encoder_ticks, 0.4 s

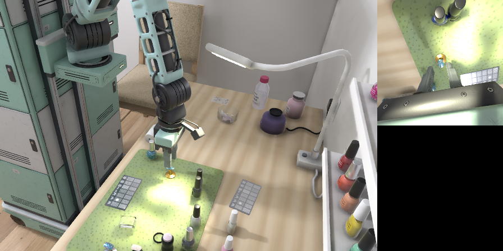R joints 32 40 3 119 -5 21 -24, 597 -328 65, 0 1 -100, 1 -100 -1, 30. Torso joints 652. Camera 837 -954 674, -24 77 -59, 94 33 5
2409,2501,2087,3404,1987,2290,1770,30,652

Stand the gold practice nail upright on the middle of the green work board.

2401,2530,2082,3398,1986,2267,1776,30,652
